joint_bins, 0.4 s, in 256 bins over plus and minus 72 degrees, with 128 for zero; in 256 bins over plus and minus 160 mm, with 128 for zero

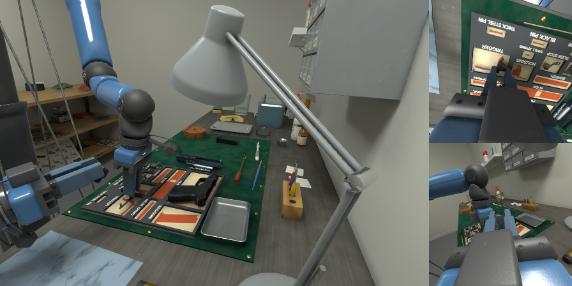R joints 36 -2 75 96 -98 -106, 449 -215 168, 49 86 14, 87 -50 0, 19. L joints -37 20 71 5 -96 -140, 431 -74 43, -13 -1 -99, -4 100 -1, 18. Torso joints 845. Base. Camera 765 -539 374, -23 91 -34, 96 26 5

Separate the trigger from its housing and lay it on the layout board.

128 129 127 128 128 128 1 128 129 127 128 129 127 0 128 128 128 128
